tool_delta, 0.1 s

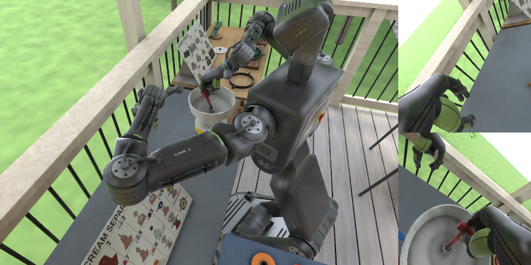R 40 620 811, -2 100 0, -93 -2 37, 0, tips 16 53 117, 14 72 126, 6 45 63, -10 43 56, -22 42 51. L -190 653 682, 1 100 0, 61 -1 -79, 33, tips 15 -22 124, 23 -70 125, 6 -71 125, -10 -40 66, -21 -39 60. Base. Camera 964, -1 72 69, 100 1 0

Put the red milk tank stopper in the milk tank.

R499495515503499500500t506527480i514439464m500500501r500500500l500500500 L500500500500500500501t500500500i500500500m500499500r500500499l500500500 B500500500
